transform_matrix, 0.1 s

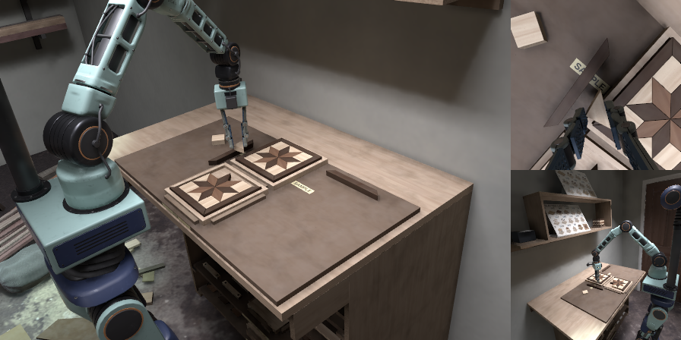R 529 154 86, 2 -1 -100, 82 -58 2, 30. Base. Camera -188 -957 736, 49 71 -50, 78 -61 -10
matrix: 0.575 0.818 0.015 0.529 0.818 -0.575 -0.006 0.154 0.004 0.016 -1.000 0.086; gripper: 0.030
base: 0.000 0.000 0.000

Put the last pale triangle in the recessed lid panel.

matrix: 0.375 0.927 0.000 0.488 0.927 -0.375 -0.010 0.110 -0.010 0.004 -1.000 0.085; gripper: 0.021
